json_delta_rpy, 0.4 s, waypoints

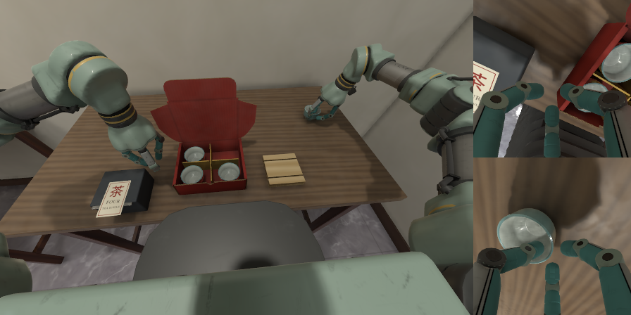R 637 -392 50, 19 19 -96, -95 27 -14, 23, tips 0 -20 146, 17 10 147, -17 10 147. L 385 202 125, 0 0 -100, 87 -49 0, 23, tips 0 19 146, 17 -10 146, -17 -10 146. Base. Camera 100 -7 492, 60 -5 -80, -9 -100 0

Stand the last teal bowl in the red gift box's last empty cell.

{"right": {"position": {"x": 1.5, "y": 0.8, "z": -6.0}, "rotation": {"roll": 0.0, "pitch": -0.1, "yaw": 0.0}, "grip": 0.09, "thumb": {"thumb_x": 0.0, "thumb_y": 5.0, "thumb_z": 0.0}, "index": {"index_x": -5.0, "index_y": -3.0, "index_z": 0.0}, "middle": {"middle_x": 4.0, "middle_y": -3.0, "middle_z": 0.0}}, "left": {"position": {"x": -0.2, "y": 0.1, "z": 0.0}, "thumb": {"thumb_x": 0.0, "thumb_y": 0.1, "thumb_z": 0.0}, "index": {"index_x": -0.2, "index_y": -0.6, "index_z": 0.0}, "middle": {"middle_x": -0.2, "middle_y": 0.0, "middle_z": 0.0}}, "base": {"forward": 0.1, "left": 0.0, "turn_left": 0.0}}
